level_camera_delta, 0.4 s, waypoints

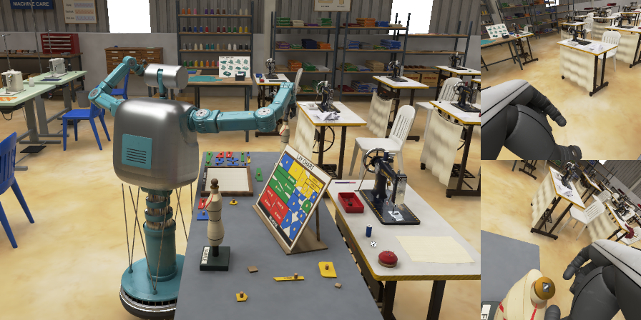R 268 560 2256, -8 100 6, 52 -1 86, 26, tips 17 18 107, 16 76 108, 6 43 74. L -504 444 2633, 55 82 -16, -27 0 -96, 19, tips 15 -23 124, 16 -71 125, 7 -43 74. Base. Camera 854, 0 33 94, 100 -1 0

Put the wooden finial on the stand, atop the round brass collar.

R557535464497503498497t500502500i500497499m500500499 L500500500500500500501t500500500i500501500m500500500 B500500500
